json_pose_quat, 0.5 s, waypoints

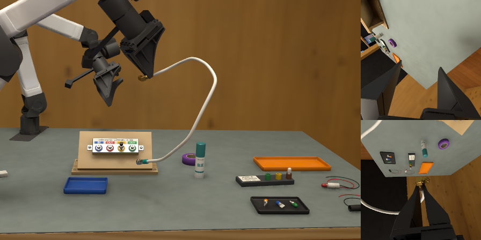R 512 -133 1109, 59 33 -74, -51 86 -2, 9. L 318 349 944, 60 -40 -69, -7 84 -54, 75. Camera 636 -1193 1255, -4 97 -23, 100 5 5
{"right": {"position": [0.512, -0.133, 1.109], "rotation": [0.352, -0.252, 0.897, 0.086], "gripper": 0.009}, "left": {"position": [0.318, 0.349, 0.944], "rotation": [0.295, -0.120, 0.912, -0.259], "gripper": 0.075}}

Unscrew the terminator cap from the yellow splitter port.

{"right": {"position": [0.539, -0.128, 1.006], "rotation": [0.256, -0.039, 0.965, 0.037], "gripper": 0.005}}
